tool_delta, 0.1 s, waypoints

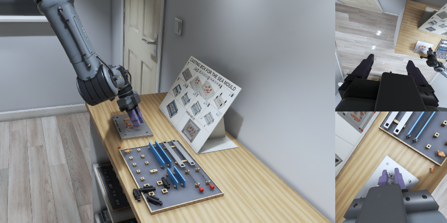R -74 607 1118, 45 88 -16, -38 2 -93, 20. L -208 110 1576, 0 100 0, 40 0 -92, 94. Base. Camera 665, 3 44 90, 100 -8 0

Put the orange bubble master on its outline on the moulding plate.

R482499490518507471500 L500500500
